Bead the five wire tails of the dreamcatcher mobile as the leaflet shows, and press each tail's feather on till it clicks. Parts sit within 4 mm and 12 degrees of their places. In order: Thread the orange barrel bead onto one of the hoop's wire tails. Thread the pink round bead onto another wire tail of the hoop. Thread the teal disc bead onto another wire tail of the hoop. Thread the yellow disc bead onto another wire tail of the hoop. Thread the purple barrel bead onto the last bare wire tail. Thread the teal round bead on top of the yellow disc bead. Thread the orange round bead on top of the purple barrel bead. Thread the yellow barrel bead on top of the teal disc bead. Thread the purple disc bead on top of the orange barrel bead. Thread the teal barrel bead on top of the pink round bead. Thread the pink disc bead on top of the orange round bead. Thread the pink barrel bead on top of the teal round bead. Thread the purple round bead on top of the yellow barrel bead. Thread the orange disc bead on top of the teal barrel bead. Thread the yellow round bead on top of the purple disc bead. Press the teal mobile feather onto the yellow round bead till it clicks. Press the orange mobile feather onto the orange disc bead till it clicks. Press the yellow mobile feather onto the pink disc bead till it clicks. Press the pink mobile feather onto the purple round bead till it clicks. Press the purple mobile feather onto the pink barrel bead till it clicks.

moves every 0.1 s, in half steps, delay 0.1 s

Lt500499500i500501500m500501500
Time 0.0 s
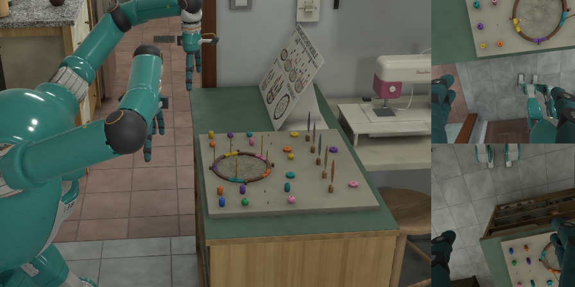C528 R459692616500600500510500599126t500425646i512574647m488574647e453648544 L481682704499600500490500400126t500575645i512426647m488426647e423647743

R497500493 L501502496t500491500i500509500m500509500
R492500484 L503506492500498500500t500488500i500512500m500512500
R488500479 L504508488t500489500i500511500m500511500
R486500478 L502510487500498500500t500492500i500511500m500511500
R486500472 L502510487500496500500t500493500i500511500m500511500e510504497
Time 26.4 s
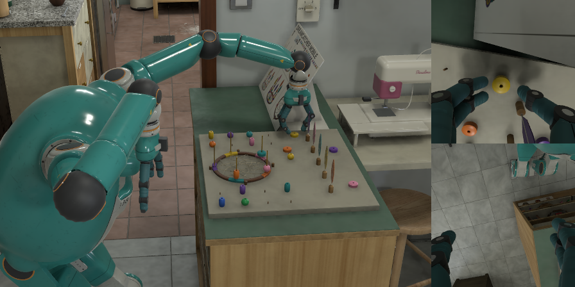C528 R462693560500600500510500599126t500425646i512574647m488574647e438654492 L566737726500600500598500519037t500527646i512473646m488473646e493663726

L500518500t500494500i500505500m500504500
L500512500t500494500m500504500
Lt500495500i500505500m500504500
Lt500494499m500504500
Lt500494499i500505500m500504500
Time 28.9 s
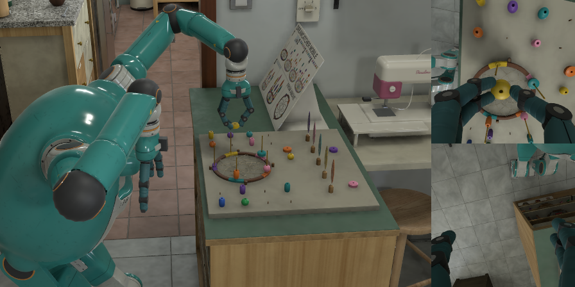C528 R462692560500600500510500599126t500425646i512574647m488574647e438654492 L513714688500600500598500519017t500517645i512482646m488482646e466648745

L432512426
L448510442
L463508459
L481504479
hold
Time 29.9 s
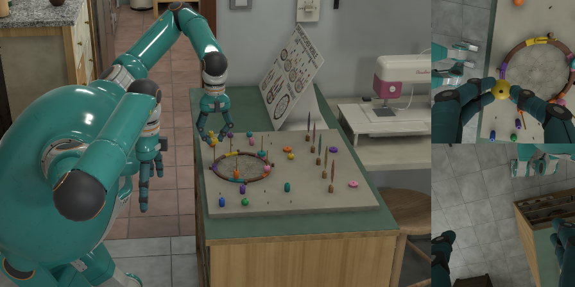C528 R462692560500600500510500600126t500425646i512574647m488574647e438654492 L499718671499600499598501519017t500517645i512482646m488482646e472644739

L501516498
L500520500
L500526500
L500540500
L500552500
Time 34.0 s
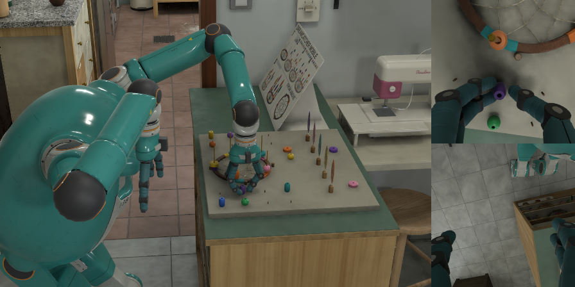C528 R462692560500600500510500600126t500425646i512574647m488574647e438654492 L521740636500600500598500519013t500515646i512484646m488485646e500650701

L500498500t500495500i500504500m500505500
L500494500t500499500i500505500m500505500
L500488500t500498499i500501500m500501500
L500478500t500494497i500503498m500503498
L500468500t500490495i500505497m500505497
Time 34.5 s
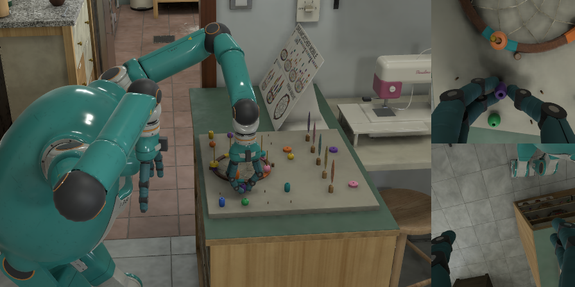C528 R462692560500600500510500599126t500425646i512574647m488574647e438654492 L521738636500600500598500519008t500512646i512486647m488489647e500650701

L499454504t500491496i500506497
L499440512i500507498m500506498
L496426529
L494422550
L490436575m500505498
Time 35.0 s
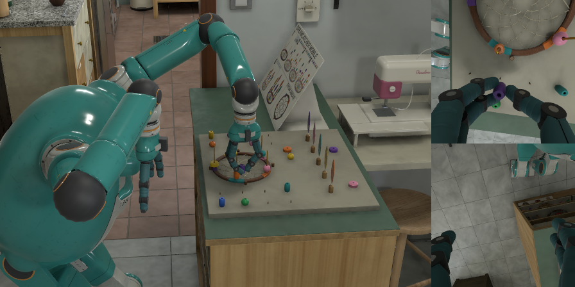C528 R462692560500600500510500599126t500425646i512574647m488574647e438654492 L520722640500600500598500519005t500510645i512486646m488490646e496644706

L489456593502498501500e448486581
L488478602
L486488604
L487494607
L487498607501500498500
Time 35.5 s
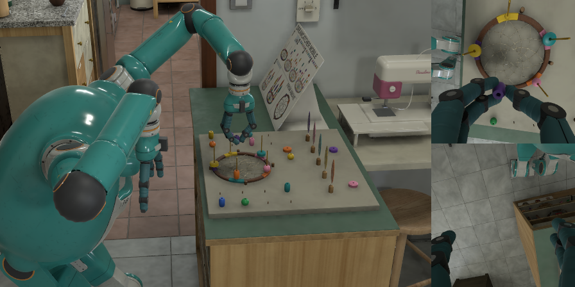C528 R462692560500600500510500599126t500425646i512574647m488574647e438654492 L516713666500600500598500520003t500510645i512486647m488492645e482643728

L488502602i500509497m500501500
L489504593i500508497e441524558
L491510570
L494514545
L497512525
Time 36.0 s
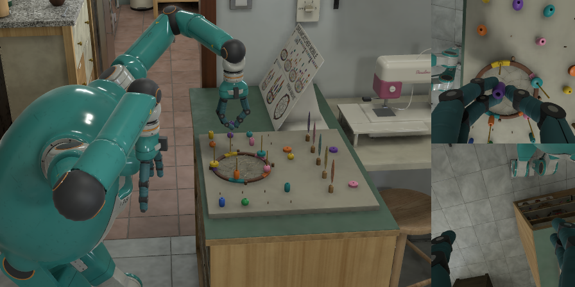C528 R462692560500600500510500599126t500425646i512574647m488574647e438654492 L513715690500600499598500520003t500509644i512486647m488492645e466650746

hold
hold
hold
L500508497503500510500
L499516494504500518500
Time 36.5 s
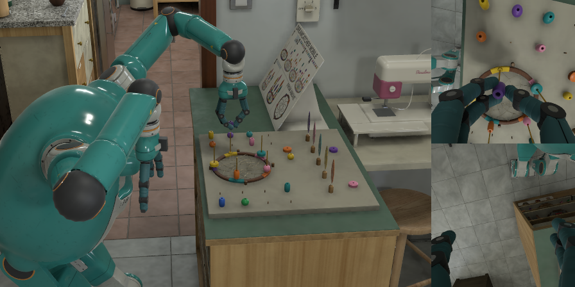C528 R462692560500600500510500599126t500425646i512574647m488574647e438654492 L513716692499600500598501520003t500509644i512486647m488492645e464651748

L501518496502500514500
L501516498
L499520502
L499526502
L500540500
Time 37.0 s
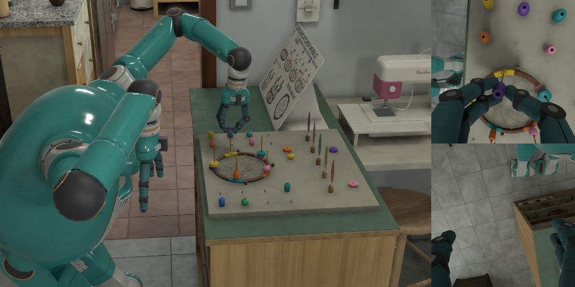C528 R462692560500600500510500600126t500425646i512574647m488574647e438654492 L512721691491600501598508520003t500509644i512486647m488492645e468651745

L501552498t500494498i500509496m500501500
L501554498
L500550500e511506495
L499538502e506500495
L500522500e504502498
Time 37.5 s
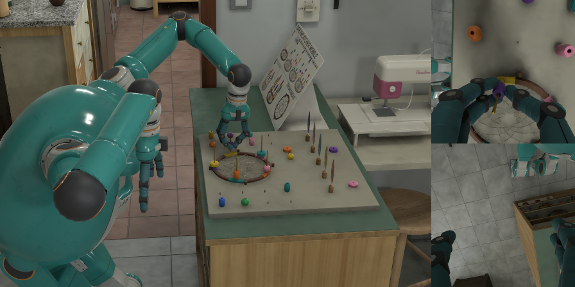C528 R462692560500600500510500600126t500425646i512574647m488574647e438654492 L512734691491600502598508520003t500510645i512486646m488492646e471654744

L500512500
L500504500
hold
Lm500499500
Lt500496498i500507497
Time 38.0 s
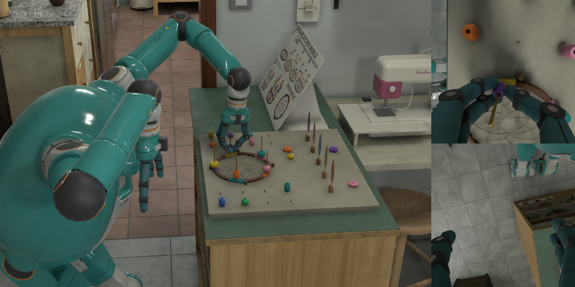C528 R462692560500600500510500599126t500425646i512574647m488574647e438654492 L513736691492600502598508520003t500510645i512486646m488492646e472654744

Lt500499499i500502499m500501500
L500494500t500501500i500499500m500499500
L500480500t500502500i500498500m500498500
L500464500t500503500i500497500m500496500
L500450500t500504500i500497500m500495500
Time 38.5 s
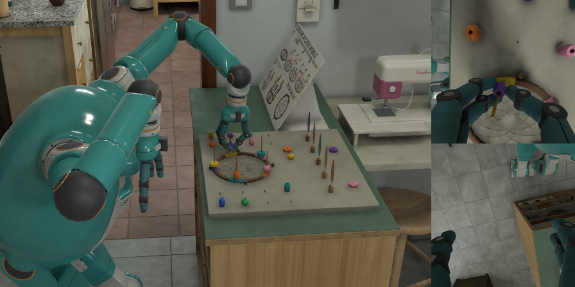C528 R462692560500600500510500599126t500425646i512574647m488574647e438654492 L513734691492600502598508520007t500512645i512483647m488491645e471654744

L500442500500500497500t500513500i500488500m500484501
L502428504t500515500i500488500m500483501
L505416514500500497500i500493500m500487501
L516430536500500497500t500506500
L528456557500500497500
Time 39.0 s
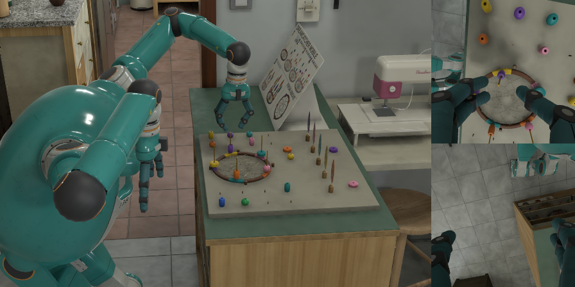C528 R462692560500600500510500600126t500425646i512574647m488574647e438654492 L513715693494600501598506520037t500527645i512472647m488474647e466651746

L536500570501500496500
L536538573501500496500
L536556573501500496500e485516514
L534560572501498496500e491512509
L530558564
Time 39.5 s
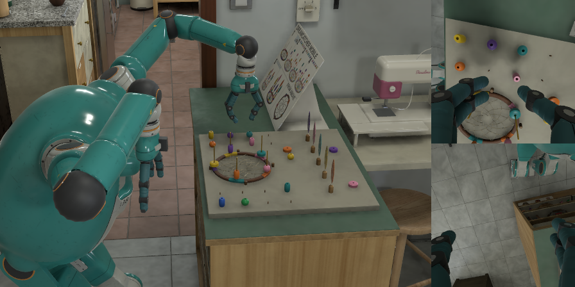C528 R462692560500600500510500599126t500425646i512574647m488574647e438654492 L522720712497600500598503520038t500528645i512472647m488473647e461655751

L527556559500500497500
L523542546499500494500
L517528532
L508514516
hold
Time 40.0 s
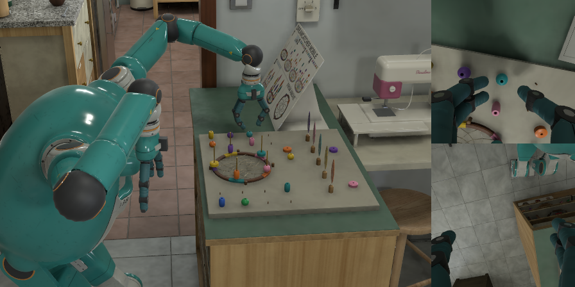C528 R462692560500600500510500599126t500425646i512574647m488574647e438654492 L528732725500600500598500521038t500528645i512472647m488473647e461658752

hold
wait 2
L498522499t500496500i500505500m500504500
L498542499m500505500
L498542499t500496500i500506500m500505500
L501528498t500496500i500506500m500505500
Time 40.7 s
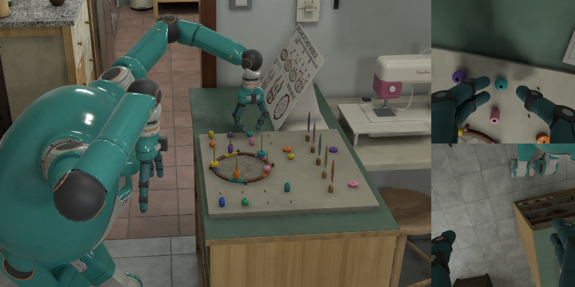C528 R462692560500600500510500599126t500425646i512574647m488574647e438654492 L528736725500600500598500521033t500526645i512476647m488476647e461659752

L500516500t500496500i500506500m500505500
Lt500496500i500506500m500505500
L498502499t500496500i500506500m500505500
Lt500496500i500506500m500505500
L500500500t500496500i500506500m500505500
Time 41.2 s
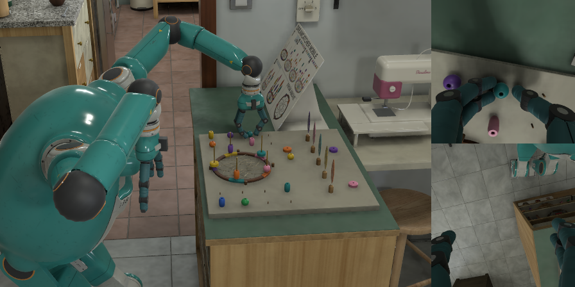C528 R462692560500600500510500600126t500425646i512574647m488574647e438654492 L528740725500600500598500521020t500520645i512484647m488483647e462659752

Lt500496501i500506500m500505500
L502494501t500501500i500501499m500502500
L500488500t500498499i500503498m500502499
L500478500t500494497i500505497m500504498
L500470497t500491496i500506497m500506497
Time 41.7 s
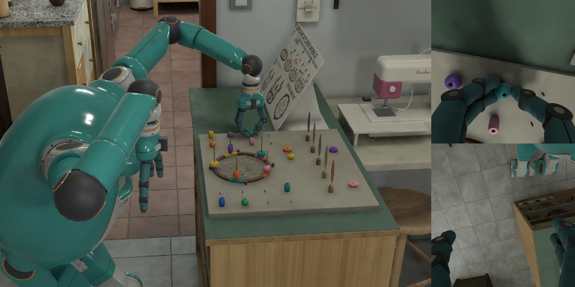C528 R462692560500600500510500600126t500425646i512574647m488574647e438654492 L528739725500600500598500521014t500518646i512488647m488487647e462659752

L492460484i500506498
L481454469
L470448449
L462444430t500493498
L456446421
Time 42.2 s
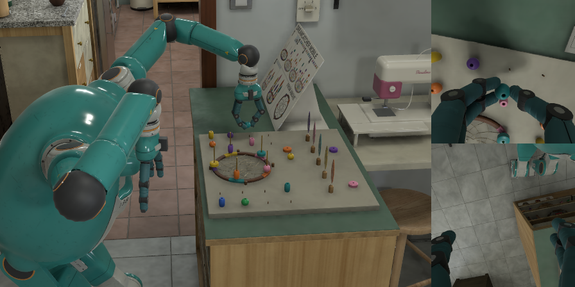C528 R462692560500600500510500599126t500425646i512574647m488574647e438654492 L525728718500600500598500521011t500516644i512488646m488487646e459658753

L452452416e505478489
L452460413
L451466410
L448478408
L448488408
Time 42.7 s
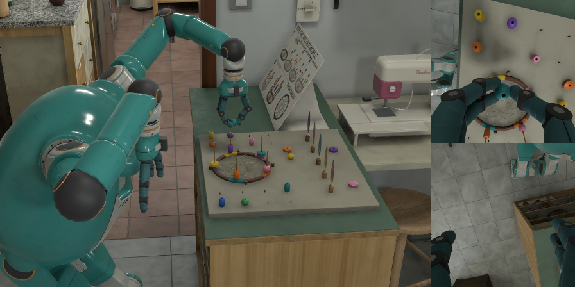C528 R462692560500600500510500599126t500425646i512574647m488574647e438654492 L512716695501600500598499521011t500516645i512489646m488487646e461653750

L451496410e537468463
L454504417e538466458
L464512437499500502500
L476518458
L489512482
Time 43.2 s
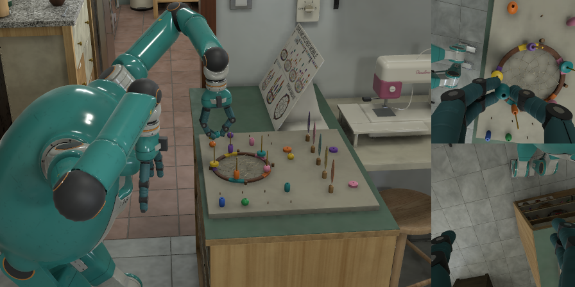C528 R462692560500600500510500599126t500425646i512574647m488574647e438654492 L500715673501600501598499521011t500516645i512489646m488487646e471645740

L498504496
L500500500499500502500
hold
hold
L500504500499500492500
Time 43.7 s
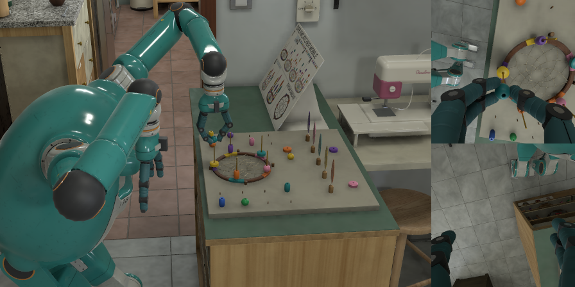C528 R462692560500600500510500600126t500425646i512574647m488574647e438654492 L499717670500600500598500521011t500516645i512489646m488487646e473645739

L498506499499500482500
L498508499499500477500
L498508499500500480500
L498512499
L500514500500500497500
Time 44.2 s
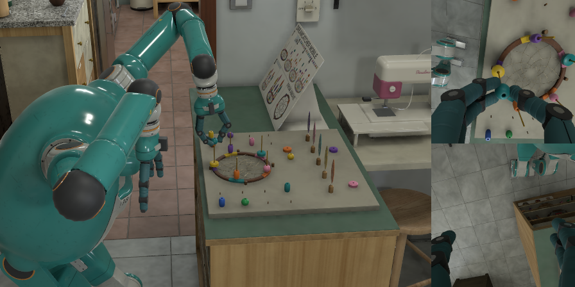C528 R462692560500600500510500599126t500425646i512574647m488574647e438654492 L499718670514599500597486521011t500516645i512489646m488487646e471645740

L500524500
L500532500
L500546500
L500554500e517508490
L498546499
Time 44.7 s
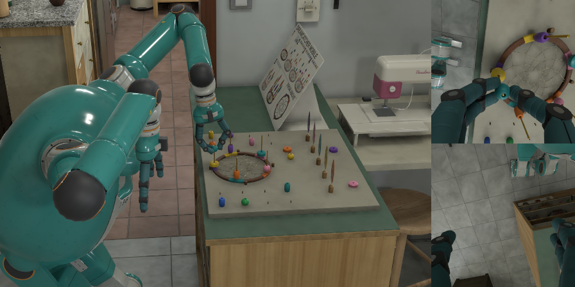C528 R462692560500600500510500599126t500425646i512574647m488574647e438654492 L499726670515599500597485521011t500516645i512488646m488487646e473647740

L498530499
L500514500
hold
L500500500
hold
Lt500494498i500504499m500504499
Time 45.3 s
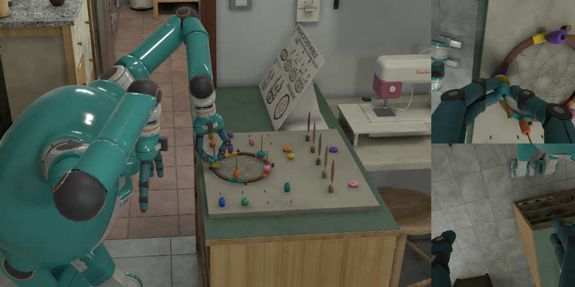C528 R462692560500600500510500600126t500425646i512574647m488574647e438654492 L499733670515599500597485521011t500516645i512488646m488487646e476649738

Lt500498500i500501500m500501500
L502496501t500501500i500499500m500499500
L502484501t500502500i500498500m500498500
L499470502t500503500i500497500m500497500
L495460511t500504500i500496500m500496500
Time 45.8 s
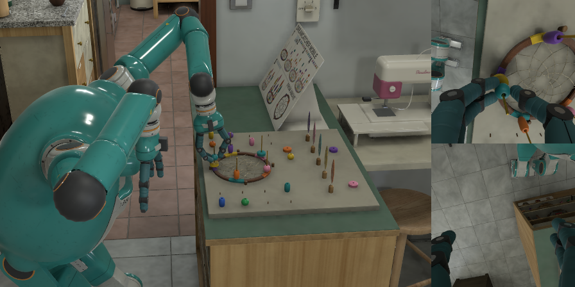C528 R462692560500600500510500599126t500425646i512574647m488574647e438654492 L499731670515599500597485521015t500518645i512486647m488485646e475648739

L490460525501500506500t500511500i500487500m500488500
L486476537t500509500
L485496541501500506500
L484506543501500506500m500496500
L487506545501500506500i500498500e454508529
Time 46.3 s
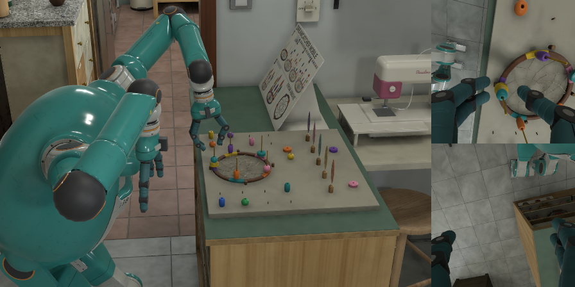C528 R462692560500600500510500599126t500425646i512574647m488574647e438654492 L495725678511599500597489521037t500528645i512474647m488474647e466650746

L491512563500500507500
L499518583501498508500
L509524593502498511500
L518520587501500508500
L520516568503500507500
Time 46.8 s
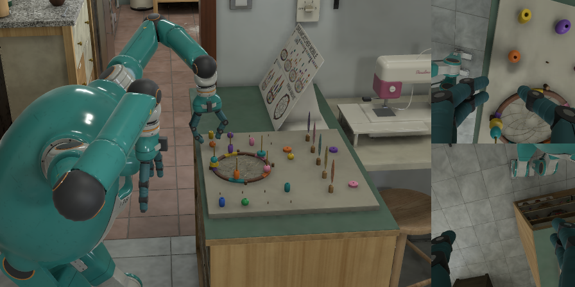C528 R462692560500600500510500599126t500425646i512574647m488574647e438654492 L495729698503600499598497521038t500528645i512473647m488473647e450659756

L516512549501500506500
L510506527
hold
L502500501
hold
L501502498t500498500i500503500m500502500
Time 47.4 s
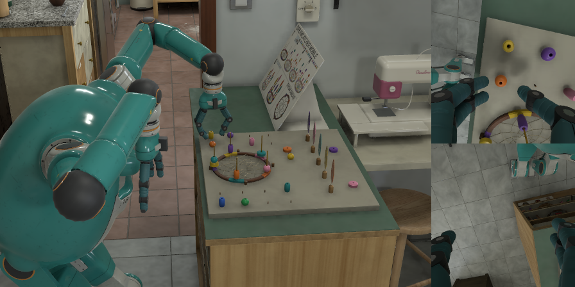C528 R462692560500600500510500599126t500425646i512574647m488574647e438654492 L497732707500600500598500521039t500528645i512473647m488473647e444663759

L500518497t500495500i500506500m500505500
L498540496
L500542497t500495500i500506500m500505500
L498532499t500495500i500506500m500505500
L500518500t500496500i500506500m500505500
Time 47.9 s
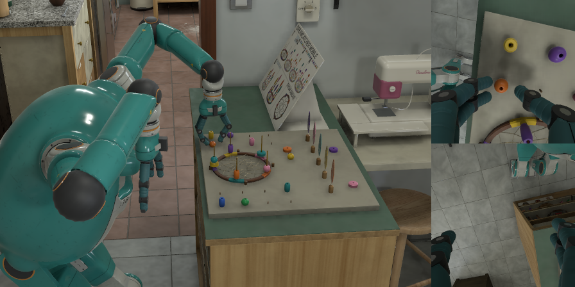C528 R462692560500600500510500599126t500425646i512574647m488574647e438654492 L497738707500600500598500521028t500523645i512478647m488477647e446662758

L500508500t500496500i500506500m500505500
Lt500496500i500506500m500505500
Lt500496500i500506500m500505500
Lt500496500i500506499m500505500
Lt500501500i500507499m500505500
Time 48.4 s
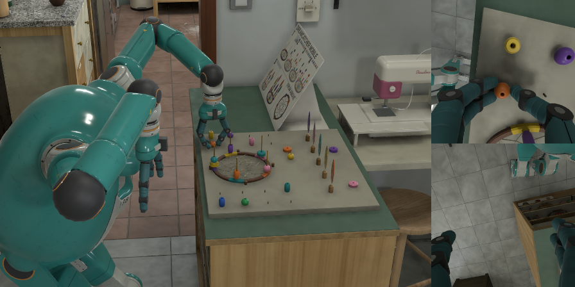C528 R462692560500600500510500600126t500425646i512574647m488574647e438654492 L497740707500600500598500521015t500517645i512485647m488484647e447662758

L503498500t500498499i500503498m500501499
L502490501t500494498i500504498m500502499
L502480501t500493497m500502498
L500472500t500494498m500503499
L504460495i500505498
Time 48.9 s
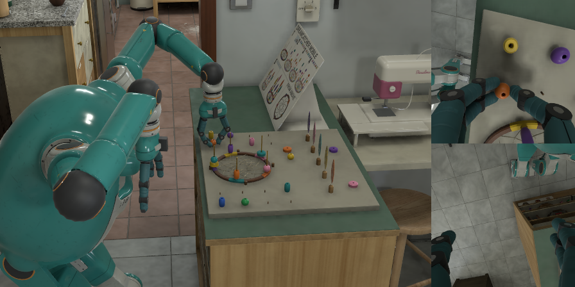C528 R462692560500600500510500599126t500425646i512574647m488574647e438654492 L497738707500600500598500521012t500516645i512487647m488486646e446662758

L511448488m500504499
L524440473
L539436459502500501500
L549440449
L550450448e563452457
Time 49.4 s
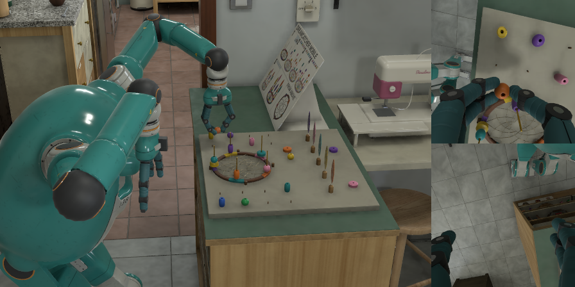C528 R462692560500600500510500599126t500425646i512574647m488574647e438654492 L503724701500600500598500521011t500516645i512487646m488487646e452658756

L543468455
L532484466
L516498482
hold
hold
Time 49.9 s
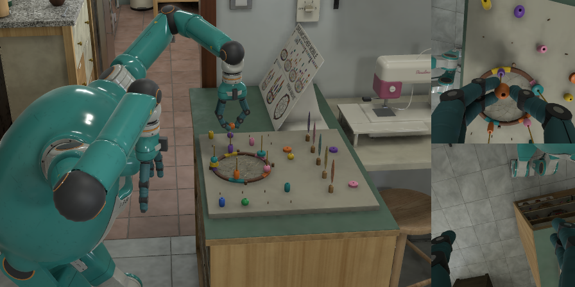C528 R462692560500600500510500600126t500425646i512574647m488574647e438654492 L512716691500600501598500521011t500516645i512488646m488487646e464650747

L499504502499500492500
L496508502498500486500
L493510503499500484500
L493510503499500484500
L497510500500500490500
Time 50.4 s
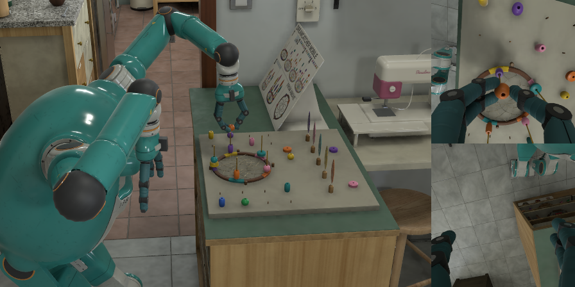C528 R462692560500600500510500600126t500425646i512574647m488574647e438654492 L512718691508600500597492522011t500516645i512488646m488487646e461651749

L498514499i500504499
L500520500
L500528500
L500536500
L500542500
